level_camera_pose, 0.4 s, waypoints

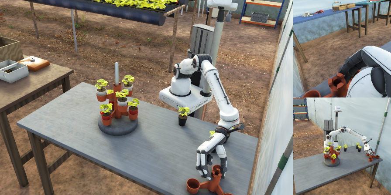R 343 877 752, 14 74 -65, -98 0 -21, 40, tips 21 30 176, 33 93 178, 9 92 178, -14 57 94, -30 56 85. Base. Camera 967, 2 53 85, 100 -4 0
R586719438514574435402500479040t500500500i500500500m500500500r500500500l500500500 B500500500

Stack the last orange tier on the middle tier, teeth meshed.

R586719438514574435402500479022t501511499i499496499m500496498r500500496l500500496
